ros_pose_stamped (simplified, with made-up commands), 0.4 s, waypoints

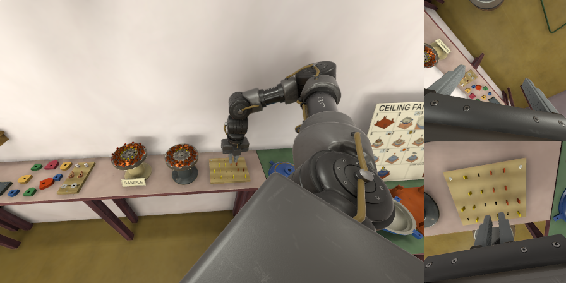R 383 -486 110, 0 -1 -100, -61 -79 1, 14. L 583 246 498, 0 0 -100, 0 100 0, 110. Base. Head -46 43. Camera 107 -60 693, 51 -53 -68, -72 -69 0
right_pose: {position: {x: 0.3827, y: -0.4863, z: 0.1098}, orientation: {x: 0.946, y: -0.324, z: 0.000, w: 0.006}}
right_gripper: {position: 0.0138}
left_pose: {position: {x: 0.5827, y: 0.2459, z: 0.4979}, orientation: {x: 0.000, y: -1.000, z: 0.000, w: 0.000}}
left_gripper: {position: 0.1100}
base: {forward: 0.0000, left: 0.0000, turn_left: 0.000}
head: {pan: -0.804, tilt: 0.752}

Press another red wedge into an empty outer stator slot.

right_pose: {position: {x: 0.3626, y: -0.5121, z: 0.0505}, orientation: {x: 0.933, y: -0.361, z: -0.001, w: -0.001}}
left_pose: {position: {x: 0.5830, y: 0.2459, z: 0.4980}, orientation: {x: 0.000, y: -1.000, z: 0.000, w: 0.000}}
base: {forward: 0.0001, left: 0.0000, turn_left: 0.000}
